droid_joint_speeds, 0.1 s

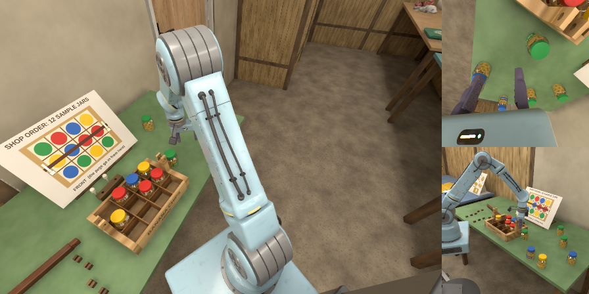R joints 1 33 -5 106 -7 47 0, 553 -40 181, 0 1 -100, 38 93 1, 57. Torso joints 526. Base. Camera 4 140 752, 55 -38 -74, -57 -82 0

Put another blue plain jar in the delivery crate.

[0.43, 0.25, 0.02, -0.24, 0.01, -0.01, -0.40, 0.21, 0.000, 0.000, 0.000, 0.00]
